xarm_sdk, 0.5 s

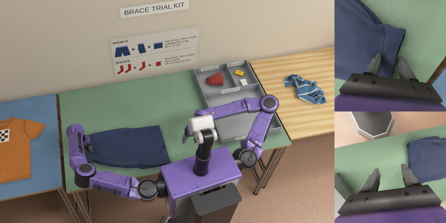R 340 -81 132, 3 24 -97, 11 96 24, 59. L 541 474 16, -1 -11 -99, 10 99 -11, 48. Base. Camera -582 402 1770, 56 -21 -80, -34 -94 1
right.set_servo_cartesian([340.4, -81.1, 132.4, 166.1, -0.1, 173.4])
right.set_gripper_position(536)
left.set_servo_cartesian([541.1, 473.6, 15.7, -173.8, -0.1, 174.5])
left.set_gripper_position(438)
base.move(0.0, 0.0, 0.0)

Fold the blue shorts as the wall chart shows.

right.set_servo_cartesian([340.8, -81.3, 132.2, 166.1, -0.1, 173.4])
left.set_servo_cartesian([540.6, 464.7, 12.5, -170.9, -0.2, 174.5])
left.set_gripper_position(320)
